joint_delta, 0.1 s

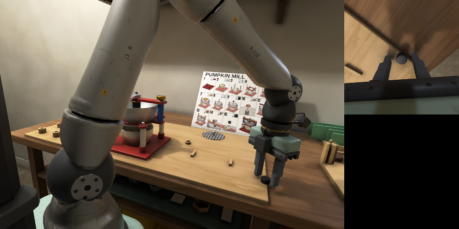R joints 36 15 -17 115 5 50 -11, 315 -336 841, 0 0 -100, -70 -71 0, 42. Torso joints 358. Base. Camera -199 -274 1117, 89 37 -26, 39 -92 5

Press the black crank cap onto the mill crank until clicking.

R501504500499501502499500 B500500500
